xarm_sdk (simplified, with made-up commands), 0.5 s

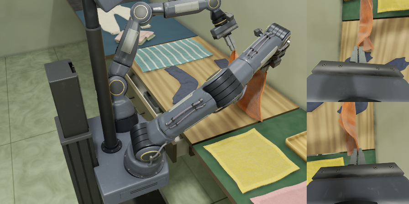R 614 -120 416, 32 41 -85, 94 1 35, 2. L 611 95 417, 32 -41 -85, -94 -1 -35, 2. Base. Camera -197 -929 1032, 30 75 -59, 92 -39 -4
right.set_servo_cartesian([614.2, -120.3, 416.4, 157.7, -22.7, 99.3])
right.set_gripper_position(19)
left.set_servo_cartesian([611.4, 94.7, 417.1, -157.9, -22.9, -98.2])
left.set_gripper_position(16)
base.move(0.0, 0.0, 0.0)

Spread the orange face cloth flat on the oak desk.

right.set_servo_cartesian([619.2, -128.5, 340.0, 156.6, -18.4, 98.3])
right.set_gripper_position(8)
left.set_servo_cartesian([616.6, 102.4, 339.8, -156.6, -18.7, -96.9])
left.set_gripper_position(0)
base.move(0.1, -0.1, 0.0)
